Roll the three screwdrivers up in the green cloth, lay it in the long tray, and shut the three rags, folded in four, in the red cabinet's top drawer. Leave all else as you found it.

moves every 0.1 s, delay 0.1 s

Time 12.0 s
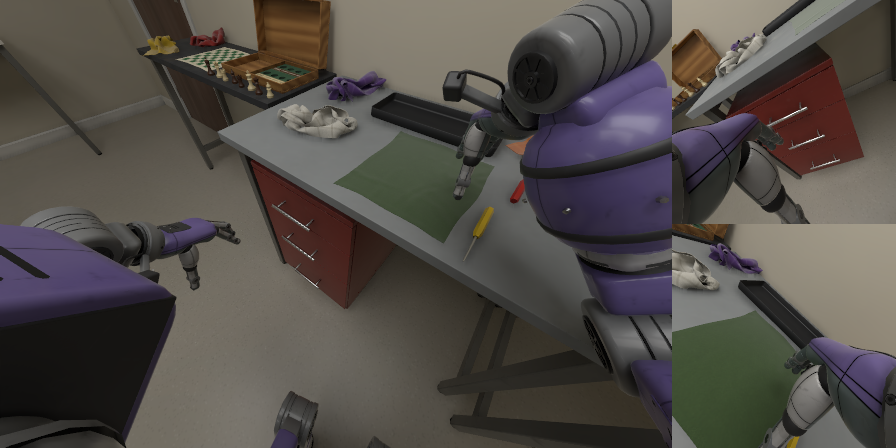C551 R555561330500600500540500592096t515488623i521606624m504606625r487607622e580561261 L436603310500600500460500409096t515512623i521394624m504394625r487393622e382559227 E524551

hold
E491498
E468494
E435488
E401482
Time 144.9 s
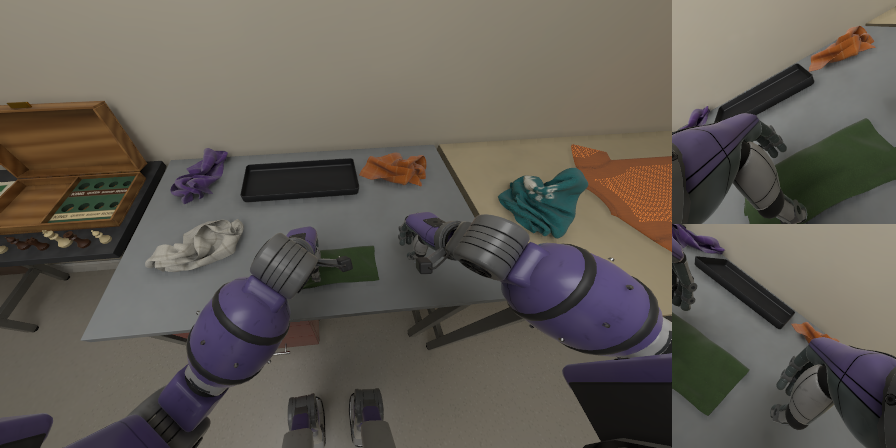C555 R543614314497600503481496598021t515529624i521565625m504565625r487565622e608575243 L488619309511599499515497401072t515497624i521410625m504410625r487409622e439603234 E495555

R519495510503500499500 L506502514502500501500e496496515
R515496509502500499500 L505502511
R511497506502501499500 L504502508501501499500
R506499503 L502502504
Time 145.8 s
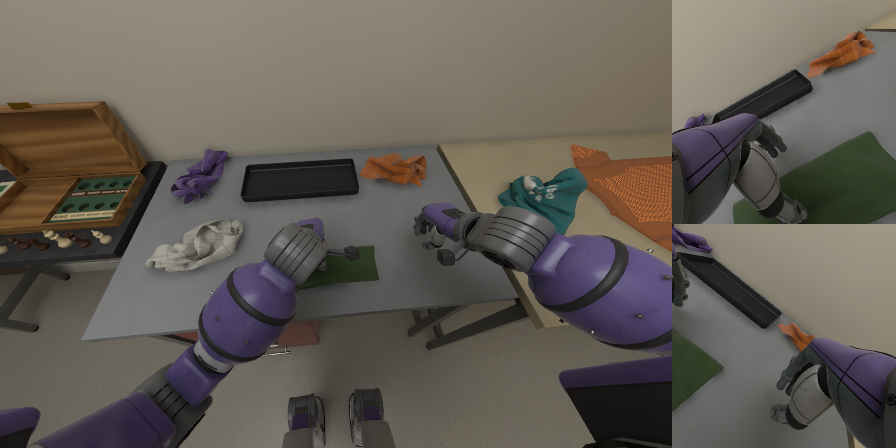C555 R551611319499600509481491598021t515529624i521565625m504565625r487565622e614567241 L490620315511599502514500401072t515497624i521410625m504410625r487409622e439602241 E495555

L500506501
L500509501501500501500i500505500m500505500r500505500
L500510501t500496500m500501500r500503500
L500511501501501500500t500490500i500506500m500503500
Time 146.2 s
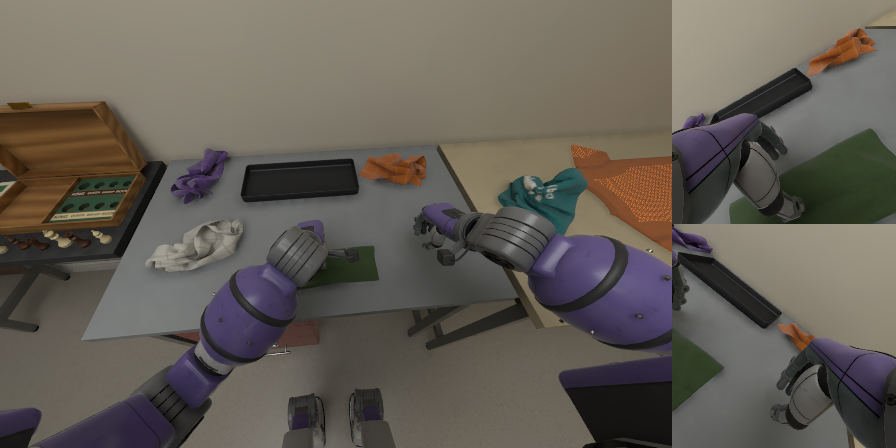C555 R551612319499600509481491598021t515529624i521565625m504565625r487565622e614567241 L490623316510599502514501401060t515490624i521415625m504415625r487415622e439602240 E495555

L500510501t500498500i500501500m500501500
L500509501501501500500t500503500m500501500
L500507501
L500507500t500503500
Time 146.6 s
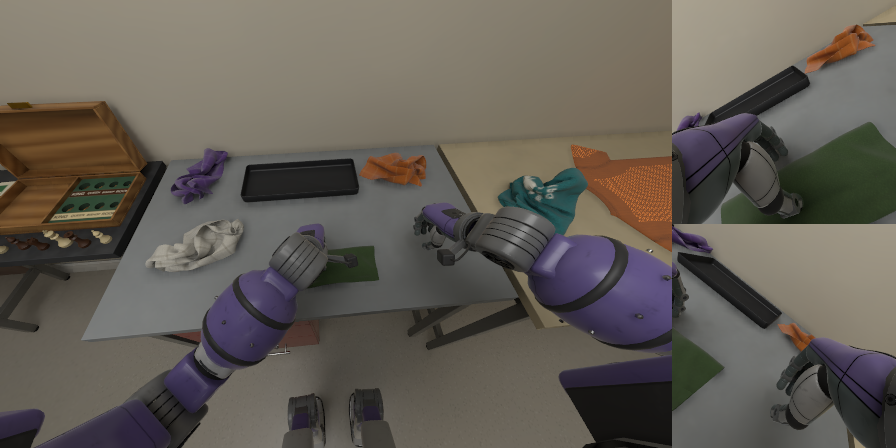C555 R551612319499600509481491598021t515529624i521565625m504565625r487565622e614567241 L490627316510599503513502401056t515488624i521417625m504417625r487416622e438602239 E495555

L500507500
L500506500
L500505500
L500505500
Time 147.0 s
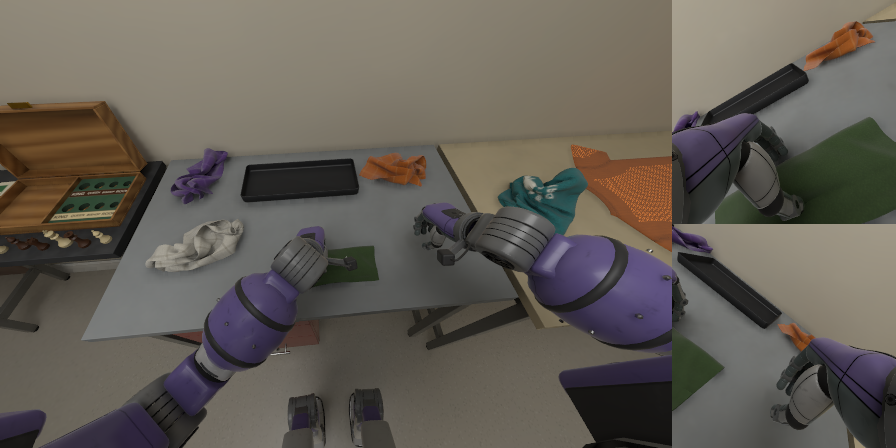C555 R551612319499600509482491598021t515529624i521565625m504565625r487565622e614567241 L490629316510599503513502401058t515490624i521417625m504417625r487416622e437603238 E495555

hold
L500501500
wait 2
Lt500494500i500505500m500505500r500505500
hold
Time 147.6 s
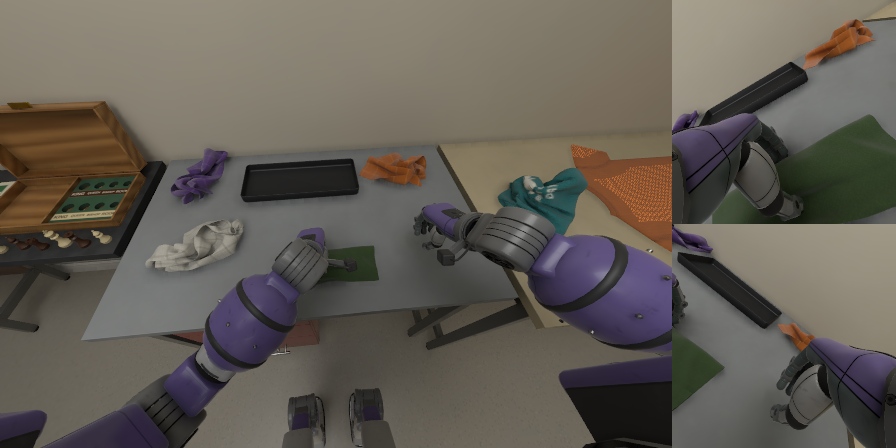C555 R551612319499600509481491598021t515529624i521565625m504565625r487565622e614567241 L490631316510599503513502401058t515490624i521417625m504417625r487416622e437603237 E495555

Li500505500m500505500r500505500
Lt500496500i500505500m500505500r500505500
Lt500496500i500505500m500505500r500505500
Li500505500m500505500r500505500
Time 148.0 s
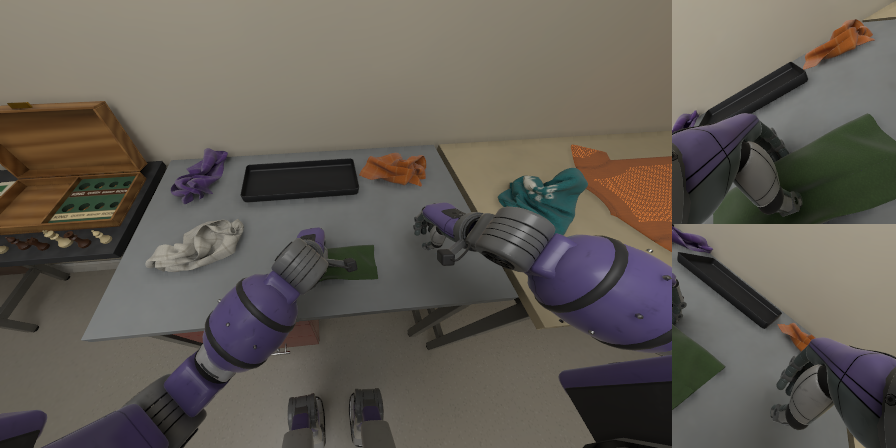C555 R551612319499600509481491598021t515529624i521565625m504565625r487565622e614567241 L490631316510599503513502401047t515485624i521423625m504423625r487422622e437603237 E495555

Lt500495500i500505500m500505500r500505500
Lt500499500i500506500m500506500r500505500
Li500506500m500506500r500506500
Lt500499500i500507500m500506500r500506500
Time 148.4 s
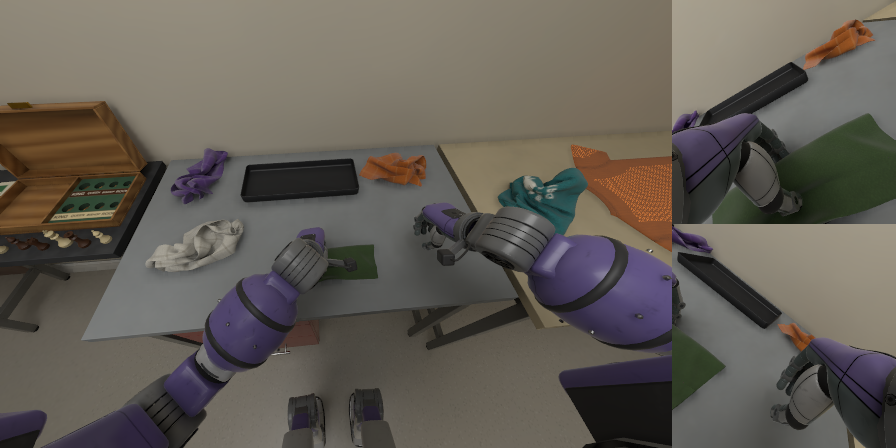C555 R551612319499600509481491598021t515529624i521565625m504565625r487565622e614567241 L490630316510599503513502401044t515486625i521426626m504427626r487428622e437603237 E495555

Li500507500m500506500r500506500
Li500507500m500506500r500506500
Li500508499m500506499r500506499
Li500508499m500506499r500506499
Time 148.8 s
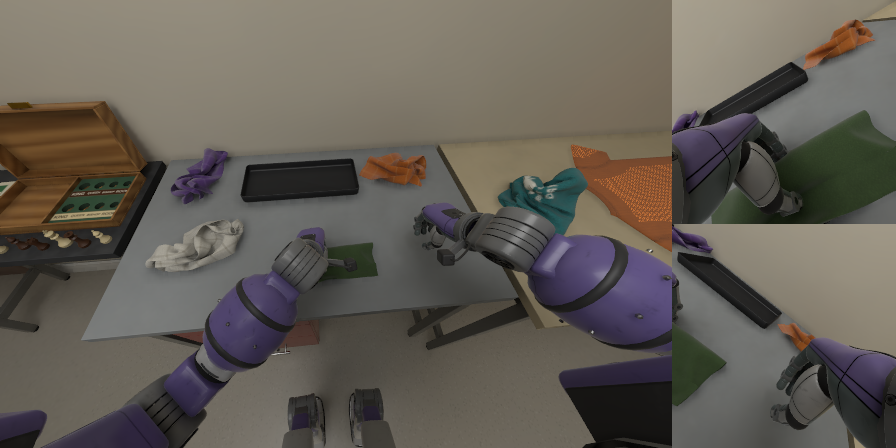C555 R551612319499600509481491598021t515529624i521565625m504565625r487565622e614567241 L490630316510599503513502401036t515486625i521434626m504435626r487435622e437603237 E495555

Li500507500m500506500r500506500
Lm500505500r500505500
Li499506500m500505500r500505500
Li499508499m500506500r500506500
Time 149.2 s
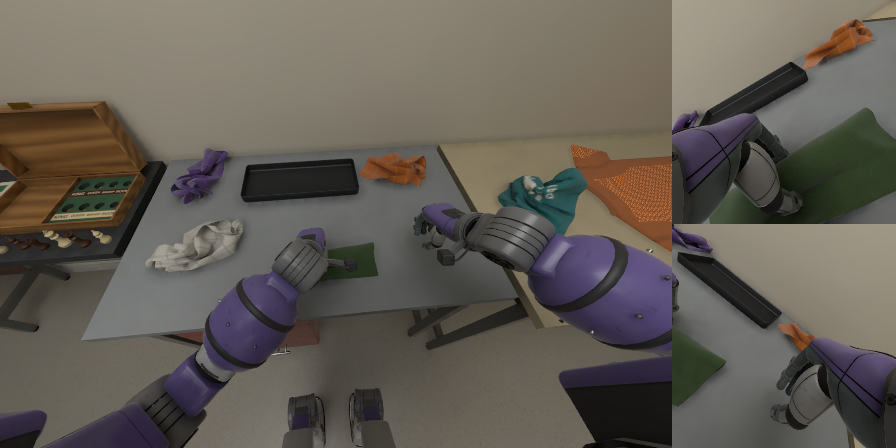C555 R551612319499600509481491598021t515529624i521565625m504565625r487565622e614567241 L490631316510599503513502401029t515486625i522441626m504442626r487442622e437603237 E495555

Li500509499m500506500r500505500
Li500509498m500506499r500506500
Li500508498m500507499r500506500
Lt500488499i499505498m500503498
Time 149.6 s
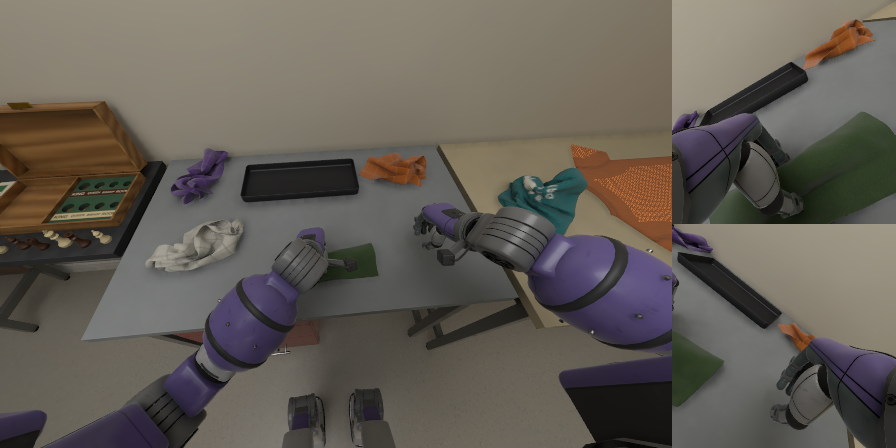C555 R551612319499600509481491598021t515529624i521565625m504565625r487565622e614567241 L490630316510599503513502401028t515490625i522447626m504447627r487449622e437603237 E495555

Lt500482499i499507498m501504498
Lt500476497i499509496m501505497r501503498
Lt500476497i499510496
L500501500t500476497m500506497
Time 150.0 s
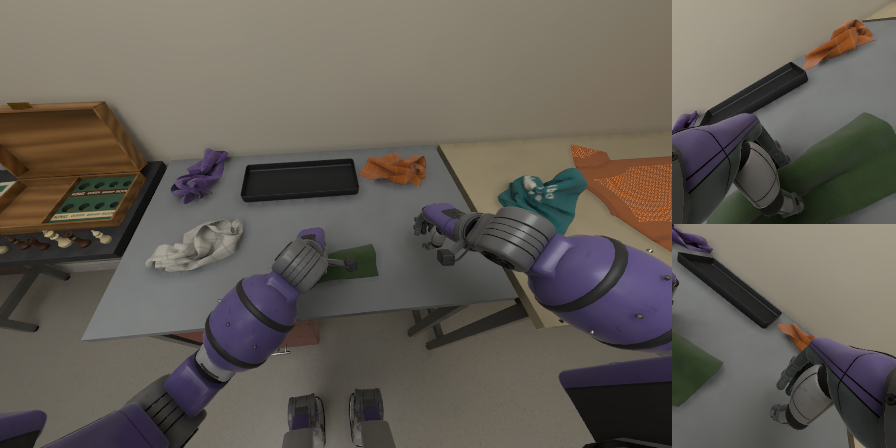C555 R551612319499600509481491598021t515529624i521565625m504565625r487565622e614567241 L490630316510599503513502401026t516489625i522448626m504448626r487452622e437603237 E495555

Lr501503499
hold
Li498512496
hold
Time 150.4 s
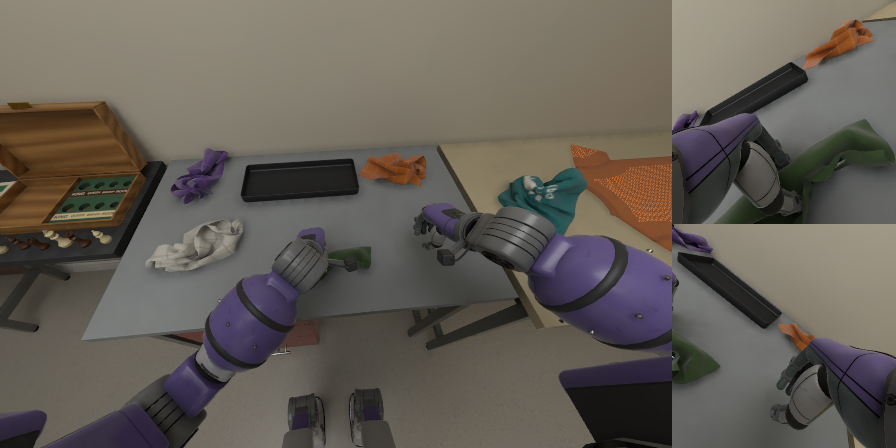C555 R551612319499600509481491598021t515529624i521565625m504565625r487565622e614567241 L490630316510599503513502401025t516489625i522448626m503448626r487452622e437603237 E495555

Lm501507497
hold
hold
Lt500475497i499511496
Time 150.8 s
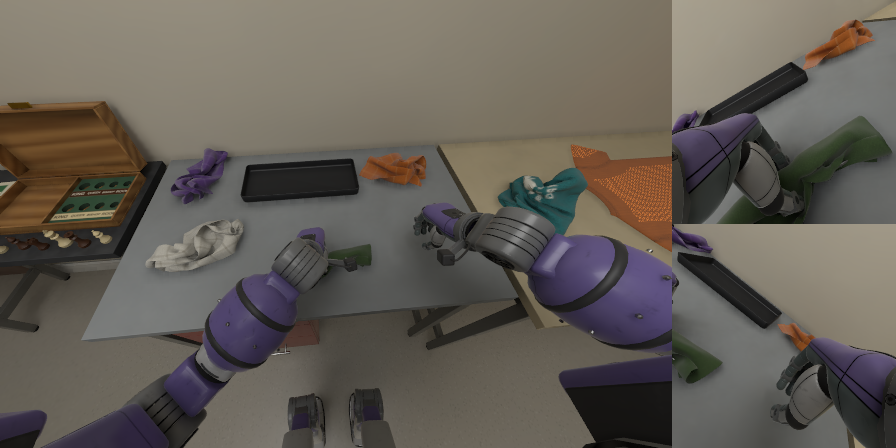C555 R551612319499600509481491598021t515529624i521565625m504565625r487565622e614567241 L490630316510599503513502401025t517489625i521449626m504449626r487452622e437603237 E495555

hold
hold
Lt499475496m501507497
Li500512495
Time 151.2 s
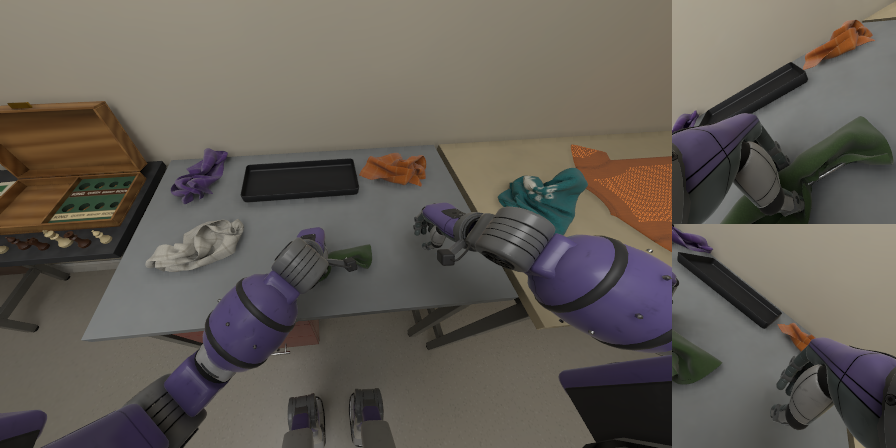C555 R551612319499600509481491598021t515529624i521565625m504565625r487565622e614567241 L490630316510599503513502401025t517489625i520449626m504449626r487452622e437603237 E495555

hold
hold
Li497511496
hold
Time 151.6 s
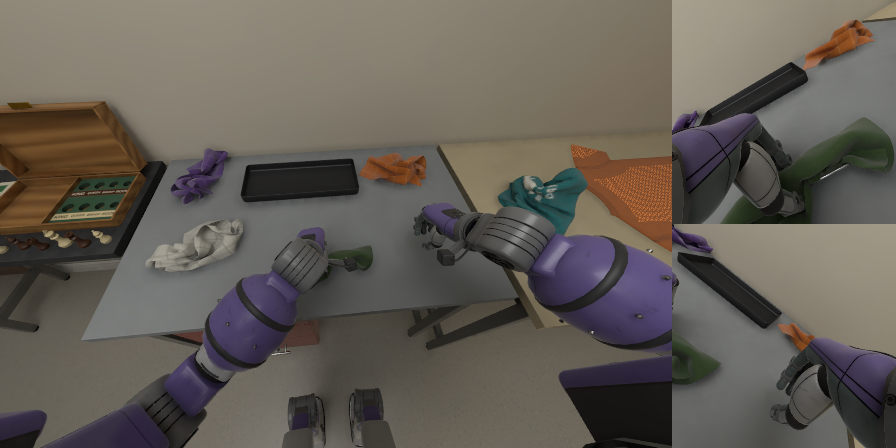C555 R551612319499600509481491598021t515529624i521565625m504565625r487565622e614567241 L490630316510599503513502401025t517490625i524450626m504449626r487452622e437603237 E495555

hold
hold
hold
hold
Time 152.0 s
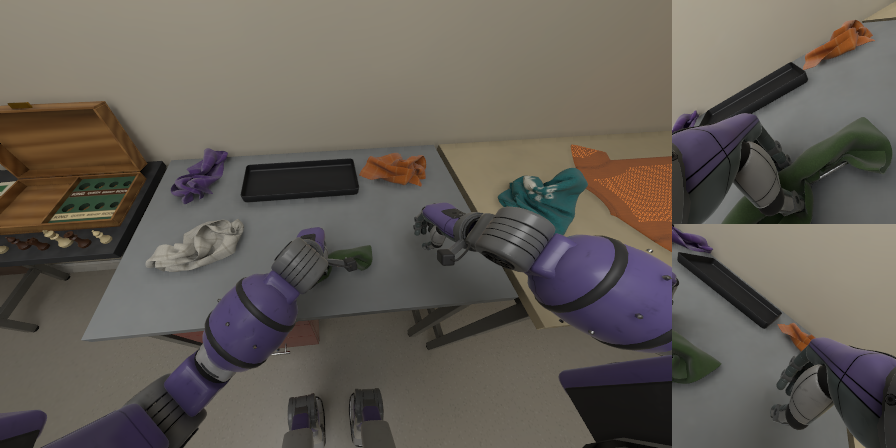C555 R551612319499600509482491598021t515529624i521565625m504565625r487565622e614567241 L490630316510599503513502401025t517489625i522449626m504449626r488452622e437603238 E495555

hold
hold
hold
hold
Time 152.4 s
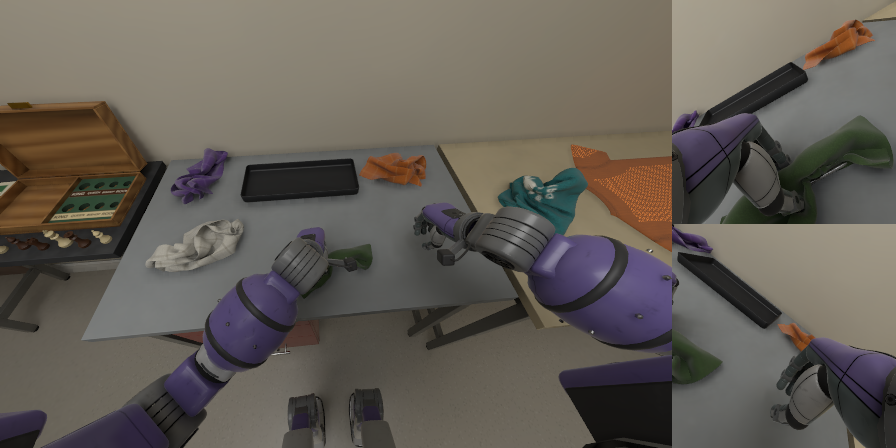C555 R551612319499600509481491598021t515529624i521565625m504565625r487565622e614567241 L490630316510599503513502401024t517489625i522449626m504448627r488453622e437603238 E495555

hold
hold
hold
hold
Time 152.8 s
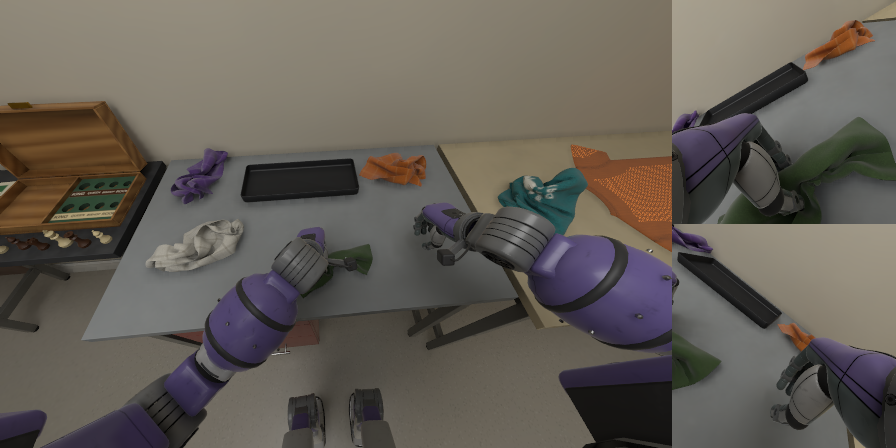C555 R551612319499600509481491598021t515529624i521565625m504565625r487565622e614567241 L490630316510599503513502401024t516488625i522449626m504448627r488454621e437603238 E495555

hold
hold
hold
hold
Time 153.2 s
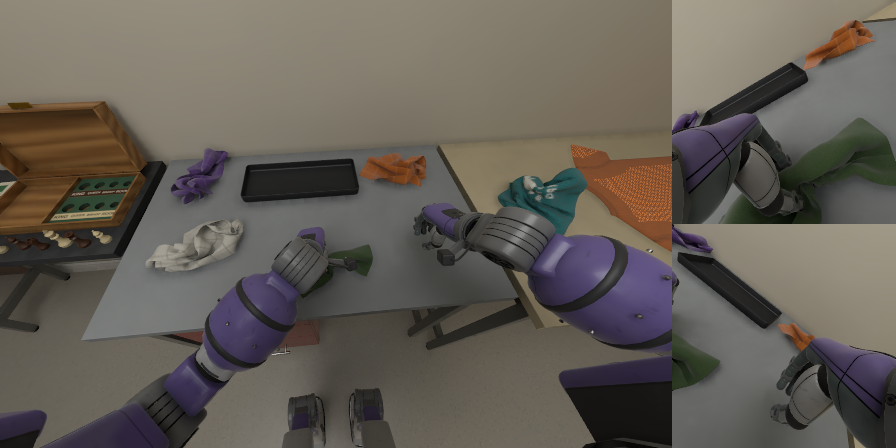C555 R551612319499600509481491598021t515529624i521565625m504565625r487565622e614567241 L490630316510599503513502401024t516488625i522449626m504448627r488454621e437603238 E495555

hold
hold
hold
Lt500476497
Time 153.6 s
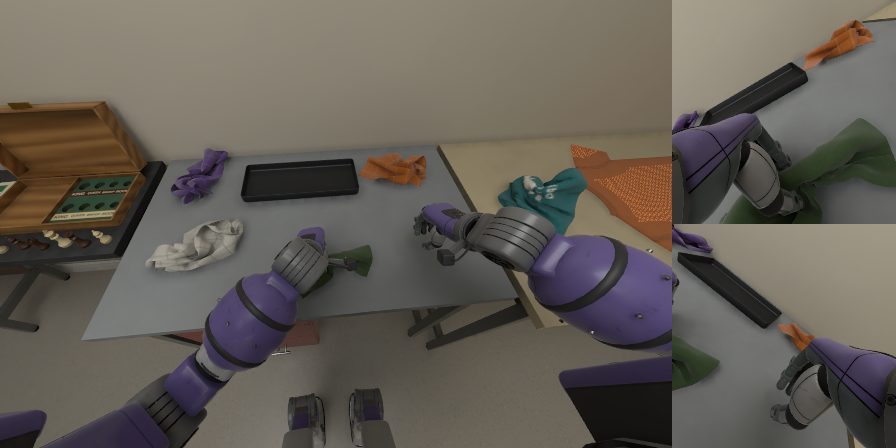C555 R551612319499600509482491598021t515529624i521565625m504565625r487565622e614567241 L490630316510599503513502401024t516488625i522449626m504449626r488454621e437603238 E495555

hold
hold
hold
hold
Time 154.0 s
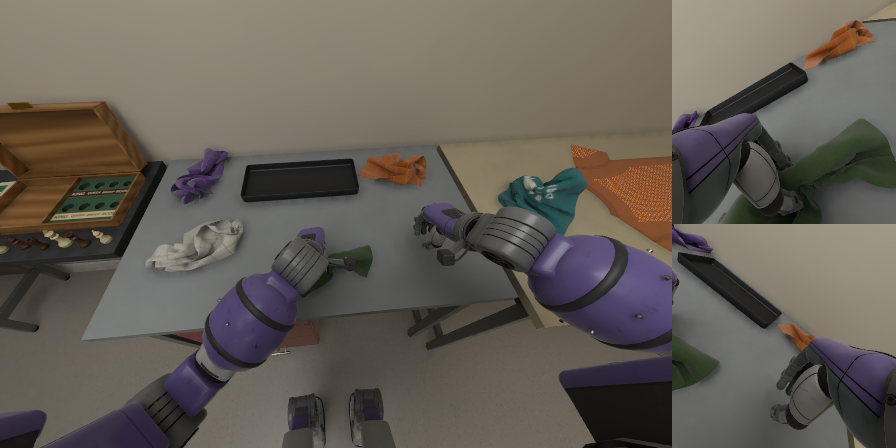C555 R551612319499600509481491598021t515529624i521565625m504565625r487565622e614567241 L490630316510599503513502401024t515488625i522449626m504449626r488454621e437603238 E495555

hold
hold
hold
hold
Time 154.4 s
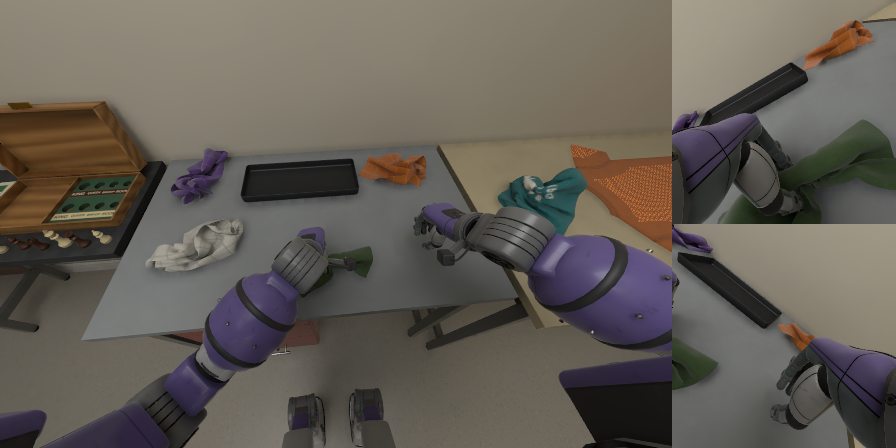C555 R551612319499600509481491598021t515529624i521565625m504565625r487565622e614567241 L490630316510599503513502401024t515488625i522449626m504449626r488454621e437603238 E495555

hold
hold
hold
hold
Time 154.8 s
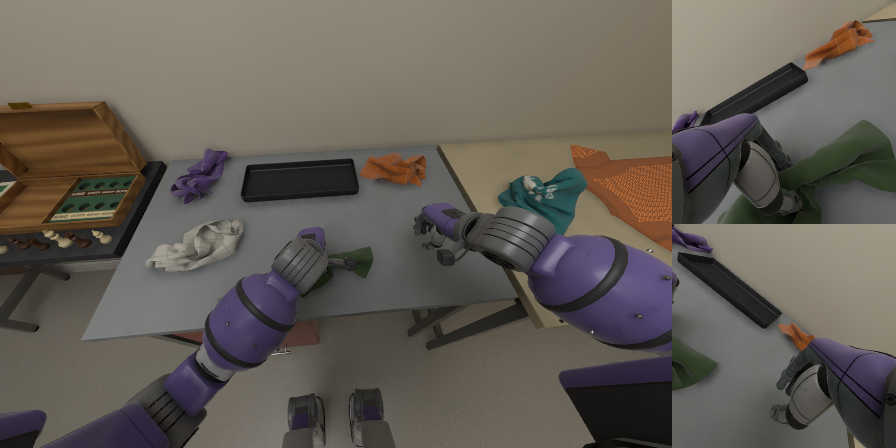C555 R551612319499600509481491598021t515529624i521565625m504565625r487565622e614567241 L490630316510599503513502401024t515488625i522449626m504449626r488454621e437603238 E495555

hold
hold
hold
hold
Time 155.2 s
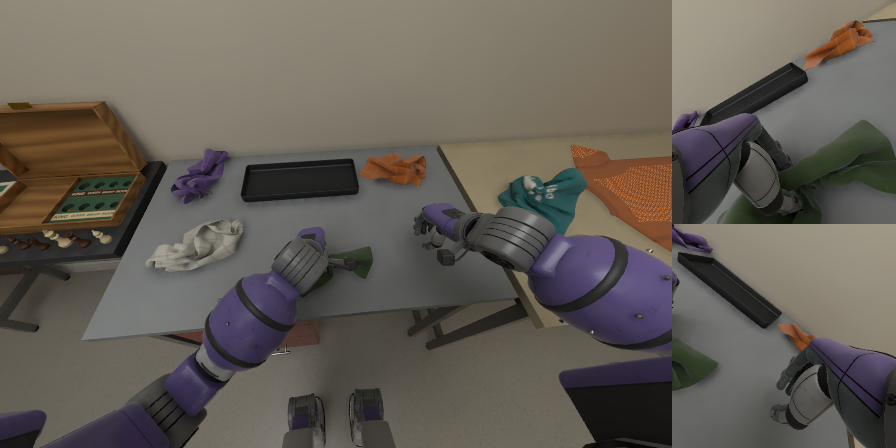C555 R551612319499600509482491598021t515529624i521565625m504565625r487565622e614567241 L490630316510599503513502401024t515488625i522449626m504449626r488454621e437603238 E495555

hold
hold
hold
hold
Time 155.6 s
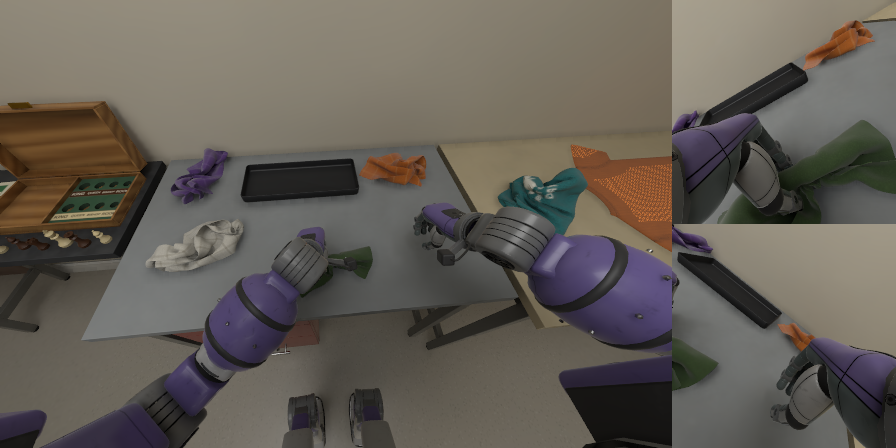C555 R551612319499600509481491598021t515529624i521565625m504565625r487565622e614567241 L490630316510599503513502401024t515488625i522449626m504449626r488454621e437603238 E495555

hold
hold
hold
hold
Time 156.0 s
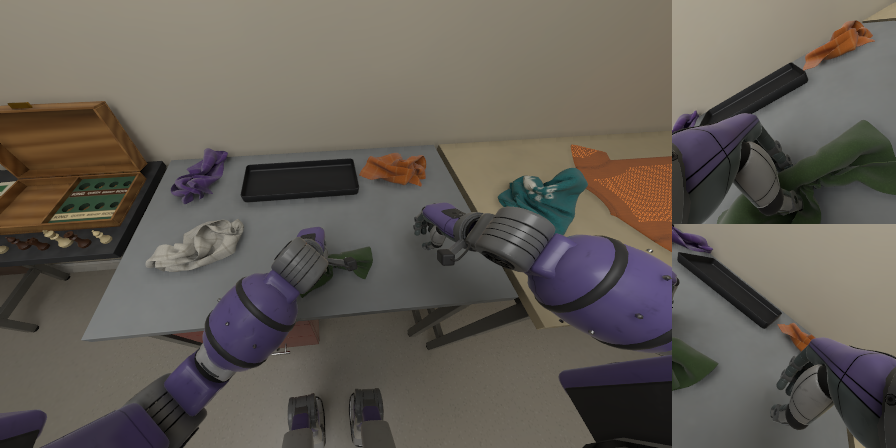C555 R551612319499600509481491598021t515529624i521565625m504565625r487565622e614567241 L490630316510599503513502401024t515488625i522449626m504449626r488454621e437603238 E495555

hold
hold
hold
hold
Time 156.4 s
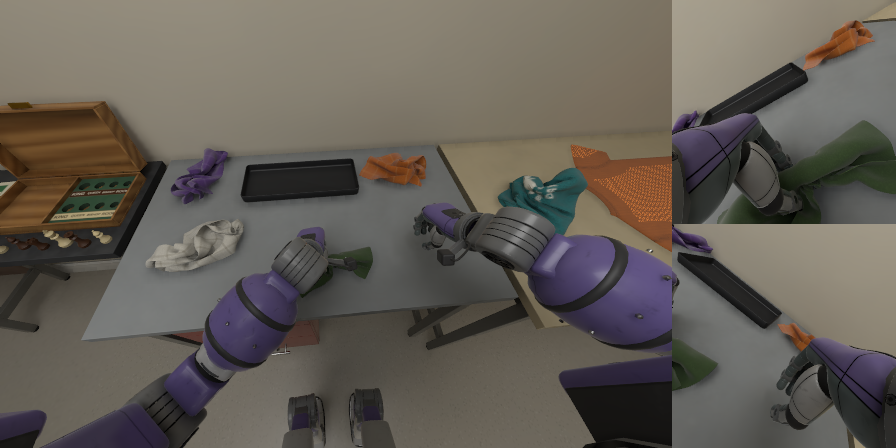C555 R551612319499600509481491598021t515529624i521565625m504565625r487565622e614567241 L490630316510599503513502401024t515488625i522449626m504449626r488454621e437603238 E495555

hold
L499500500
L499497500t501477497i498511496m500507497
L500493500t501478497
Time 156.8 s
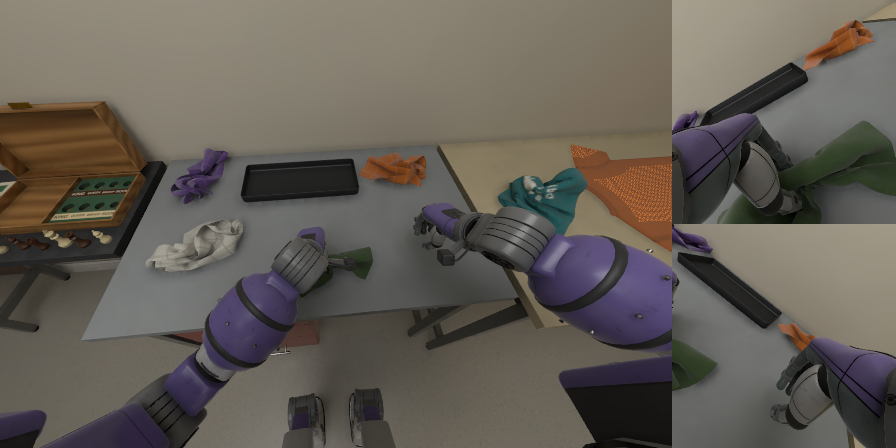C555 R551612319499600509481491598021t515529624i521565625m504565625r487565622e614567241 L490630316510599503513502401024t515488625i522449626m504449626r488454621e437603238 E495555

L500490500
L500487500i498510496
L500484501t501487498i499505498m500504499
L499481506501501500500e499498512
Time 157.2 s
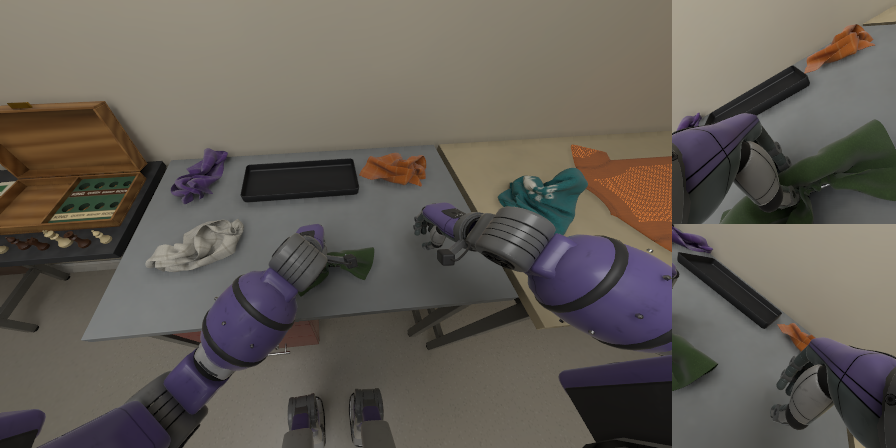C555 R551611319499600509481491598021t515529624i521565625m504565625r487565622e614567241 L490626316510599503513502401012t514480625i521453624m504453625r488454621e438602239 E495555

L497477512t501486498e498496517
L493475519501501500500e499494522
L491474525501501500500
L489477530501502500500
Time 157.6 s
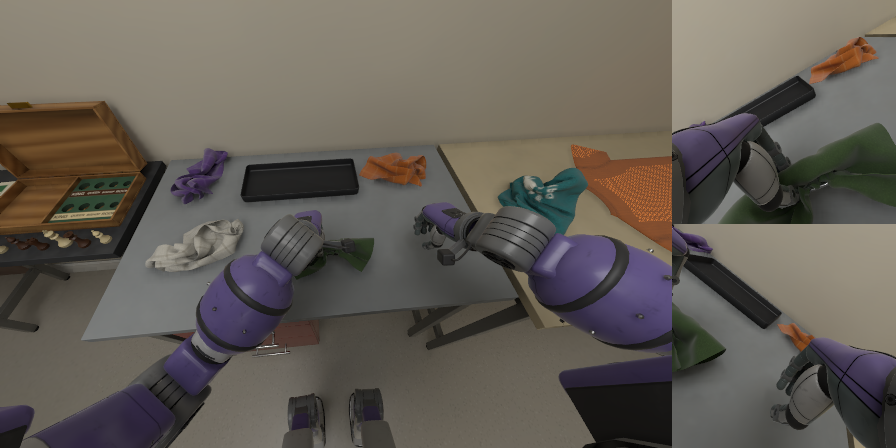C555 R551611319499600509481491598021t515529624i521565625m504565625r487565622e614567241 L489617321510599505512504401011t514480625i521453625m504454625r488454621e438601245 E495555

L489481532501502500500
L488488533502501500500t501485498
L488493533
L487495535
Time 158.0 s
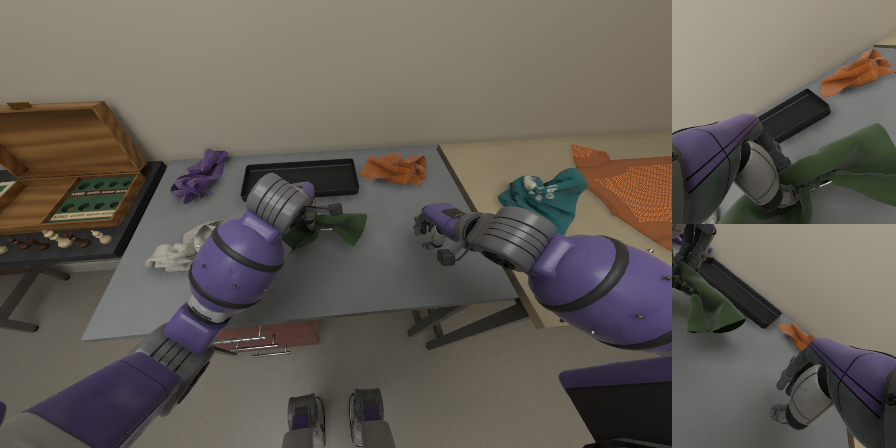C555 R551611319499600509482491598021t515529624i521565625m504565625r487565622e614567241 L484609334510599506510505401011t514479625i521453625m503454626r488454621e437597256 E495555

L486495538502501500500t501486498
L485497541t501486497
L483497544t501485497e490480527
L483497546502500500500e487475530
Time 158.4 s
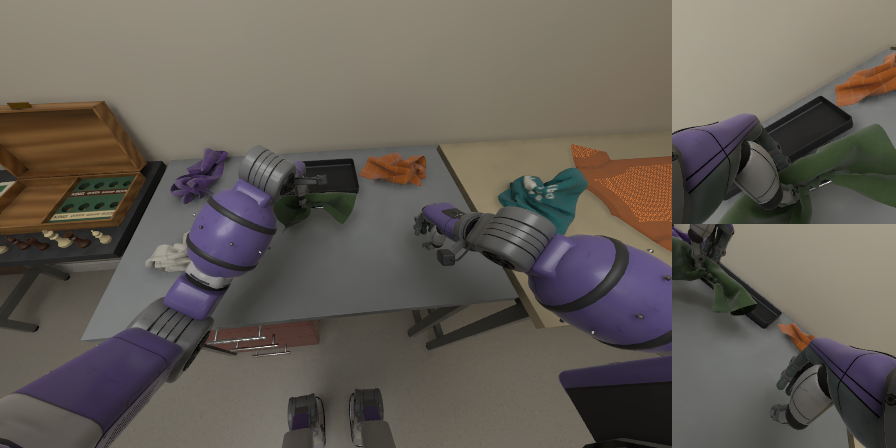C555 R551611319499600509482491598021t515529624i521565625m504565625r487565622e614567241 L478607350510599508509507401011t514479625i521453625m503454626r488453622e437592265 E495555

L481498547e493476527
L484499540
L489499529501501500500
L494500515
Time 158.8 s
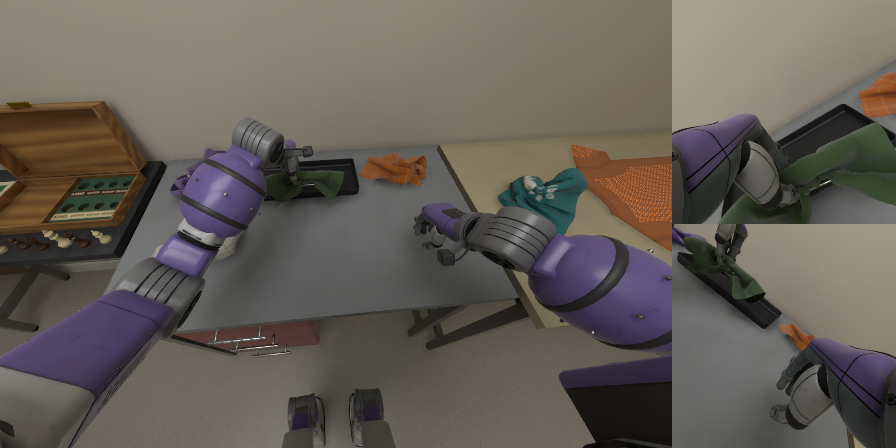C555 R551611318499600509482491598021t515529624i521565625m504565625r487565622e614567241 L471606369510599509508508401010t515479625i521452625m503453626r488453622e435582276 E495555

L498500505
hold
hold
hold
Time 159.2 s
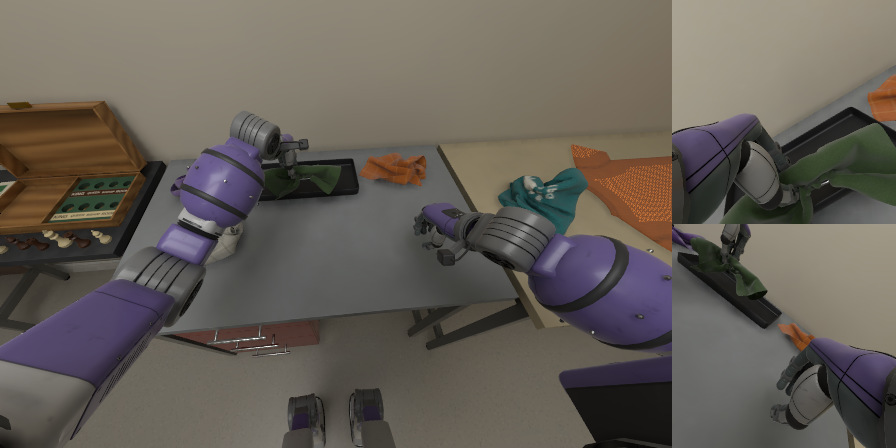C555 R551611319499600509482491598021t515529624i521565625m504565625r487565622e614567241 L470606373510599509508508401010t515479625i521452625m503453626r488453622e435580279 E495555

hold
Lt501486497
Lt501487498 B501500500
Lt501486497 B503500500
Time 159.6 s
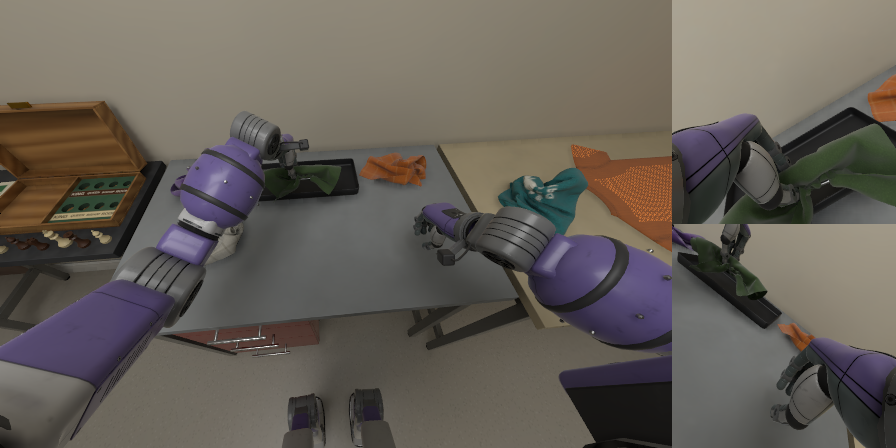C555 R551611319499600509481491598021t515529624i521565625m504565625r487565622e614567241 L470606373510599509508509401010t515479625i521452625m503453626r488453622e435580279 E495555

Lt501487498 B504500500
B505500500
B505500500
B506500500
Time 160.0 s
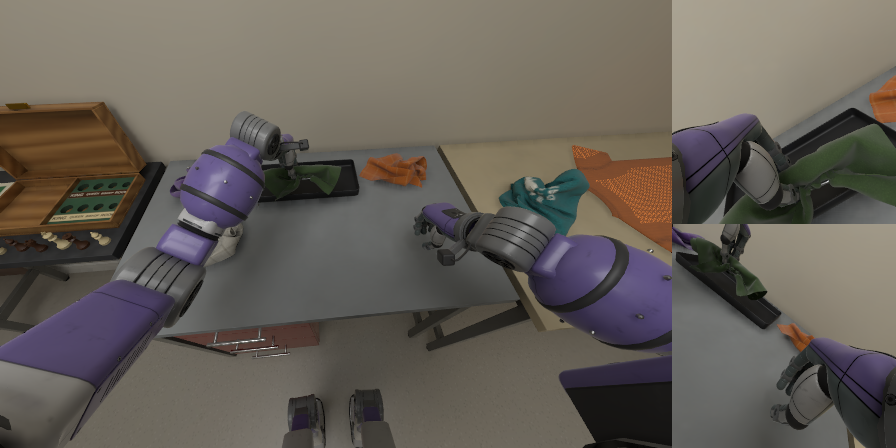C555 R551611318499600509481491598021t515529624i521565625m504565625r487565622e614567241 L470606373510599509508509401011t515479625i521453625m503454626r488454622e435580278 E495555

B507500500
B508501500
B509501500
B509500500
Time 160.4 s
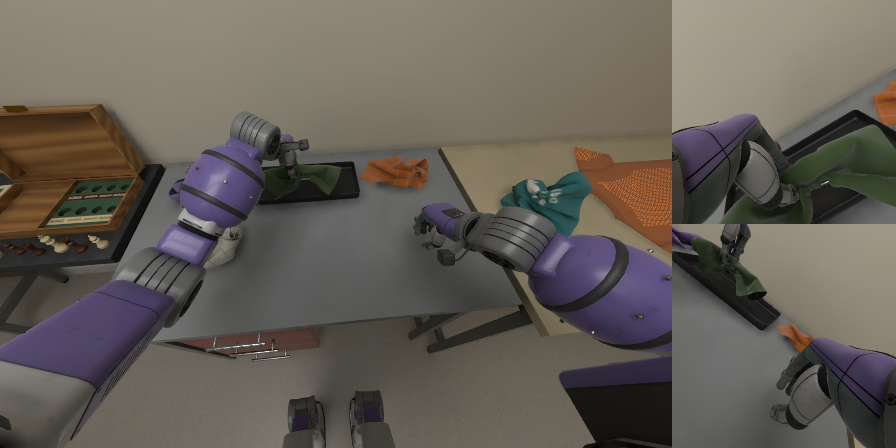C555 R551611319499600509481491598021t515529624i521565625m504565625r487565622e614567241 L470606373510599509508509401011t515479625i521453625m503454626r488453622e435580279 E495555

B509500500
B510500500
B511501500
B511501500
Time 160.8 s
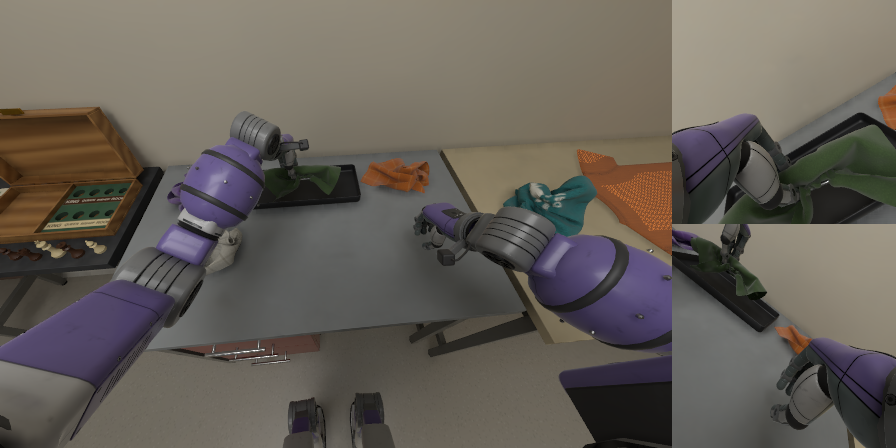C555 R551611319499600509481491598021t515529624i521565625m504565625r487565622e614567241 L470606373510599510508509401011t515479625i521453625m503454626r488453622e435580279 E495555

B511501500
B511500500
B511500500
B511500500
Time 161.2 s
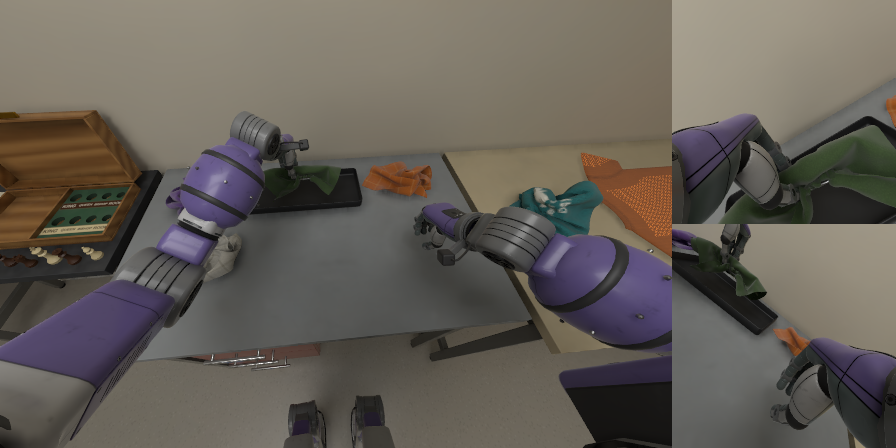C555 R551611319499600509482491598021t515529624i521565625m504565625r487565622e614567241 L470606373510599509508509401011t515479625i521453625m503454626r488453622e435580279 E495555

B498500500
B492502501
B489502501
hold
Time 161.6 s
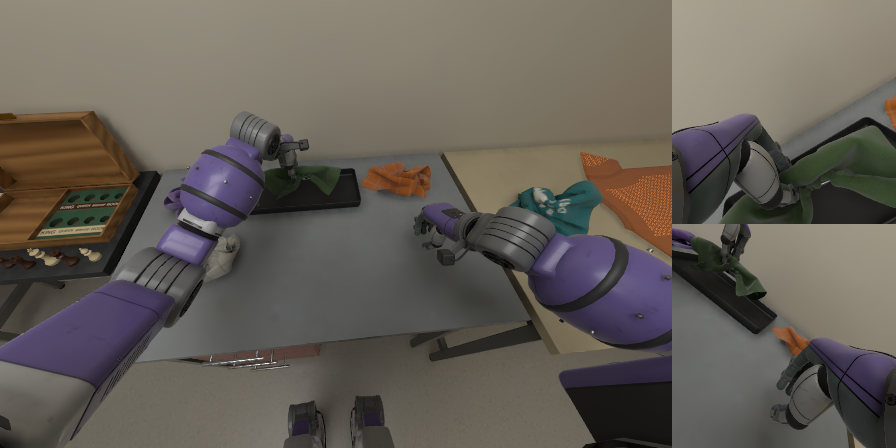C555 R551612318498600508481491598021t515529624i521565625m504565625r487565622e614567241 L470606373510599509508509401010t515479625i521453625m503454626r488453622e435580278 E495555

hold
hold
hold
hold
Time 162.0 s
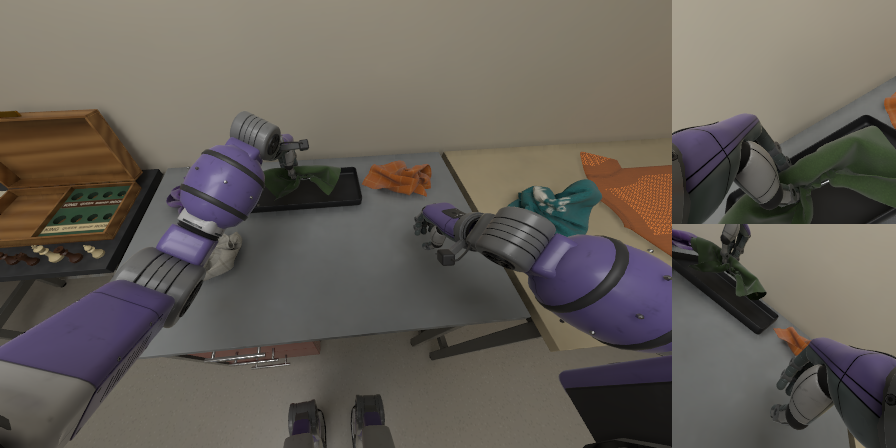C555 R551611318499600509482491598021t515529624i521565625m504565625r487565622e614567241 L470606373510599509508509401010t515479625i521453625m503454626r488453622e435580278 E495555

hold
hold
hold
hold
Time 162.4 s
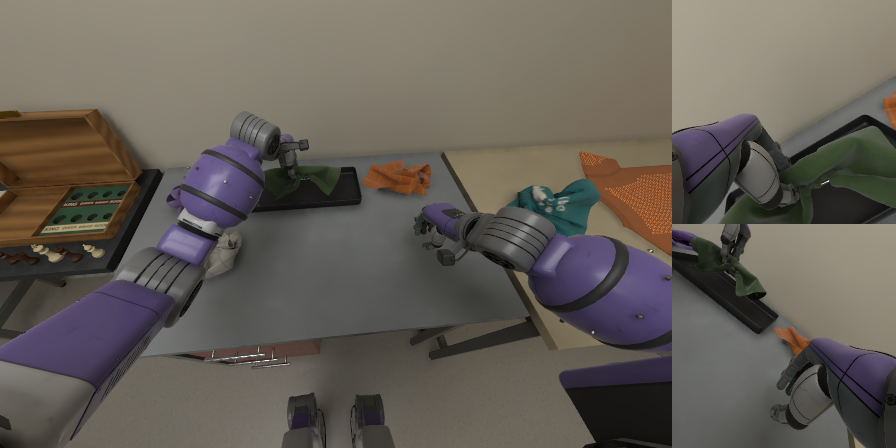C555 R551611319499600509482491598021t515529624i521565625m504565625r487565622e614567241 L470606373510599509508509401010t515479625i521453625m503454626r488453622e435580279 E495555

hold
hold
hold
hold
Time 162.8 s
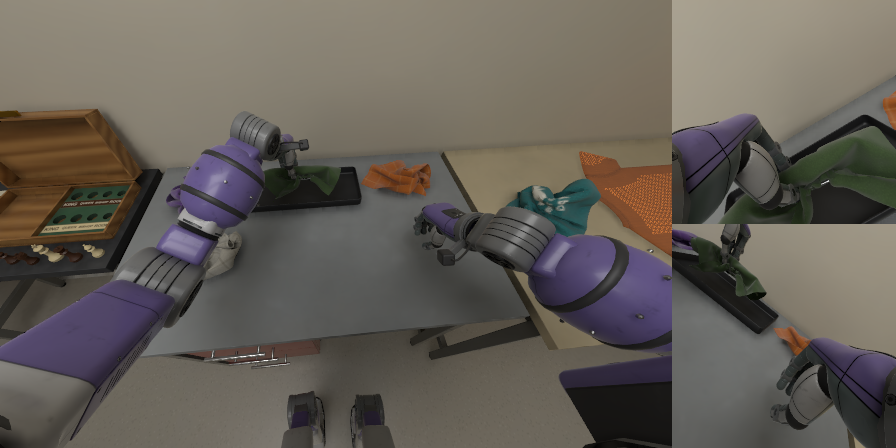C555 R551611319499600509481491598021t515529624i521565625m504565625r487565622e614567241 L470606373510599509508509401010t515479625i521453625m503454626r488453622e435580279 E495555

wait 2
B499500500
B496500500
B494500500
B495500500
B501500500
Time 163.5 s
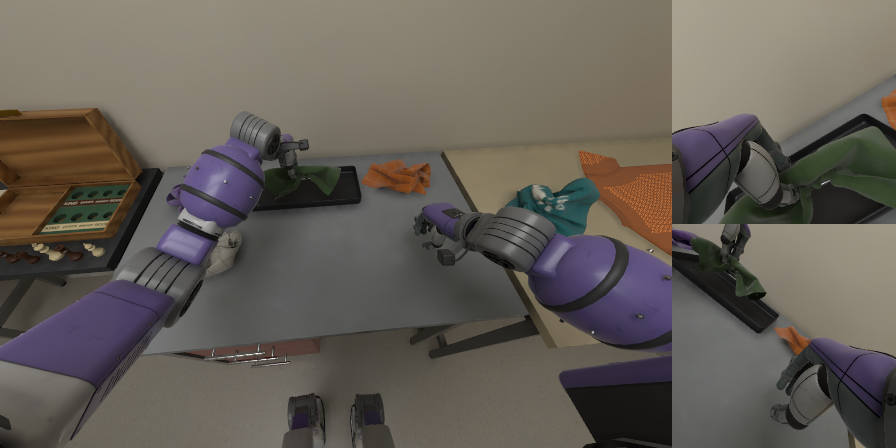C555 R551611318499600508481491598021t515529624i521565625m504565625r487565622e614567241 L470606373510599509508509401010t515479625i521453625m503454626r488453622e435580278 E495555

hold
hold
hold
hold
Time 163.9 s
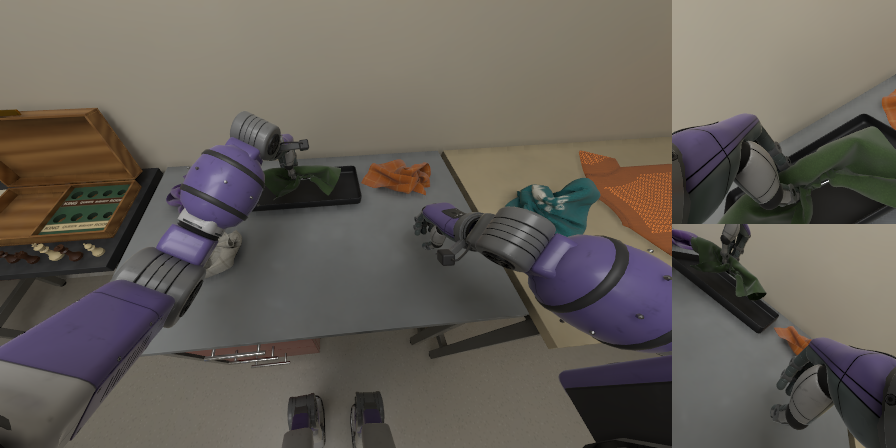C555 R551612318499600508482492598021t515529624i521565625m504565625r487565622e614567240 L470607373510599509508508401010t515479625i521453625m503454626r488453622e435580278 E495555

hold
hold
hold
hold
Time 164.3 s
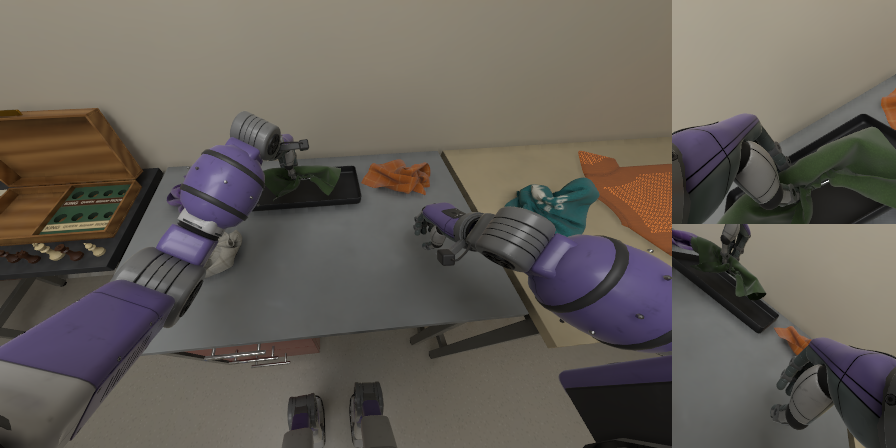C555 R551611318499600509481491598021t515529624i521565625m504565625r487565622e614567241 L470606373510599509508509401010t515479625i521453625m503454626r488453622e435580278 E495555

hold
hold
hold
hold
